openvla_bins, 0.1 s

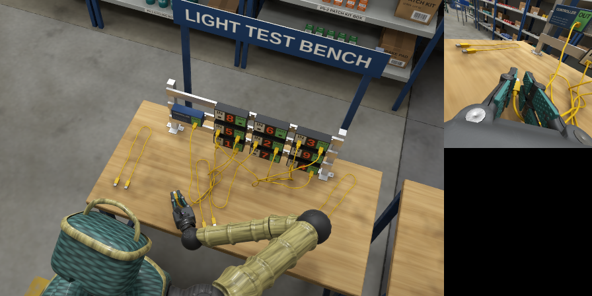R -191 210 1893, -34 -60 72, 94 -27 21, 15. Base. Camera 2591, 3 -54 -84

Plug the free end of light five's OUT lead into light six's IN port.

140 117 118 128 131 133 13 128 128 128
